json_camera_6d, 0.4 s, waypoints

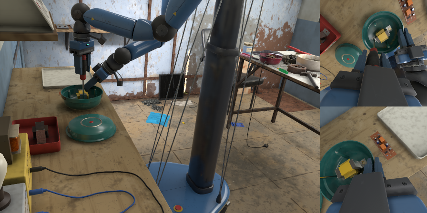R -339 -97 1336, -77 58 29, 5 -39 92, 10. L -317 -151 1171, -8 91 41, 42 -34 84, 40. Base. Camera 1350, 8 -91 -41
{"right": {"position": [-0.339, -0.097, 1.336], "rotation": [-0.642, -0.716, -0.273, 0.050, -0.395, 0.918], "gripper": 0.010}, "left": {"position": [-0.317, -0.151, 1.171], "rotation": [-0.901, -0.243, 0.358, 0.425, -0.339, 0.839], "gripper": 0.040}, "base": [0.000, 0.000, 0.000]}

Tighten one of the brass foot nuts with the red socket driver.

{"right": {"position": [-0.339, -0.097, 1.337], "rotation": [-0.644, -0.712, -0.280, 0.058, -0.410, 0.910], "gripper": 0.000}, "left": {"position": [-0.317, -0.151, 1.171], "rotation": [-0.864, 0.143, -0.482, -0.497, -0.391, 0.775], "gripper": 0.040}, "base": [0.000, 0.000, 0.000]}
